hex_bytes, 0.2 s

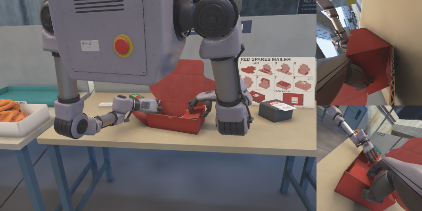R 175 444 996, -27 95 14, -85 -30 43, 43, tips 16 25 123, 24 81 126, 5 84 125, -14 87 122, -36 86 110. L -24 461 1111, 39 39 84, -91 3 41, 0, tips 14 -43 123, 21 -54 126, 5 -54 126, -10 -43 120, -28 -48 110. Base. Camera 520, -1 37 93, 100 4 0

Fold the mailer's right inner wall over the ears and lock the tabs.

8047EF83F96B7F97FB6C68008008007F979F7FF8007A27F680F7AC8008067C9807800800800800800800FEC800800800800800800800800800800800800800800800800800800
